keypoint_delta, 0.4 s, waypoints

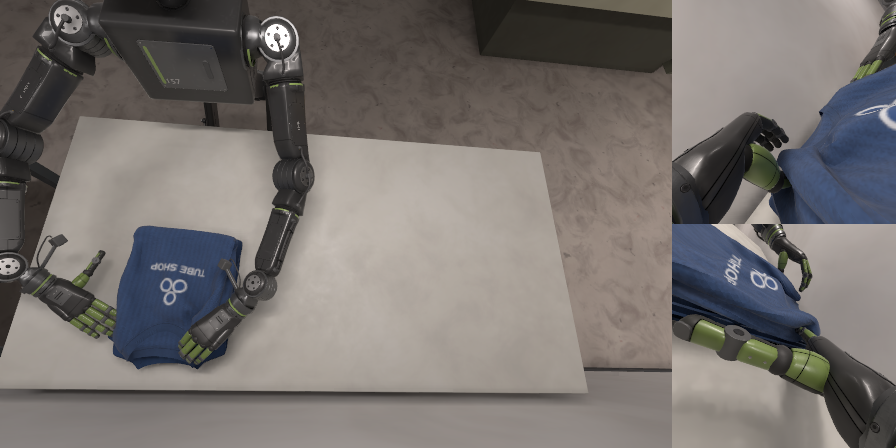R -537 937 53, 22 96 -15, 81 -27 -52, 96, tips 122 3 32, 27 144 97, 3 154 101, -18 145 97, -40 121 88. L -266 865 -40, -46 77 -44, 56 64 53, 44, tips 16 -18 125, 21 -77 126, 4 -76 125, -12 -77 122, -27 -79 110. Base. Camera 1740, 9 95 31, 100 -10 0

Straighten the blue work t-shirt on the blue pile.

R500500500500500500500501500t500499500i500499501m500498502r500500500l500501498 L504500500502502503497496498t500504500i500500500m500500501r500500500l500500500 B500500500
